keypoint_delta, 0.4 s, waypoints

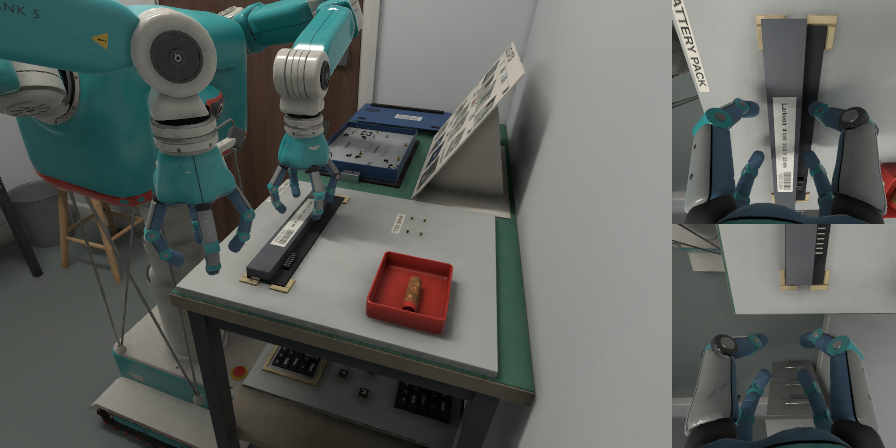R -143 273 384, 1 100 -1, 44 -1 -90, 50, tips 0 -32 123, 32 0 123, 0 32 123, -32 0 123. L -44 335 620, 1 100 0, 90 -1 44, 73, tips 0 43 123, 43 0 123, 0 -43 122, -43 0 123. Base. Camera 385, 1 52 85, 100 -3 0

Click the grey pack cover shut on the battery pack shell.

R500500500t500500500i500500500m500500500r500500500 L493446534505501503492501496t500503500i503500500m500496500r496500500 B500500500
